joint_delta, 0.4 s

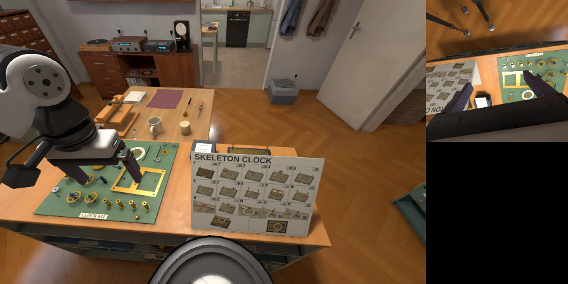R joints -113 104 56 128 57 106 157, 453 219 352, 0 0 -100, 0 100 0, 110. Torso joints 668. Base. Camera 251 -2 661, 70 -2 -71, -3 -100 0

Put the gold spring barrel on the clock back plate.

R500500500500500500499500 B514545476
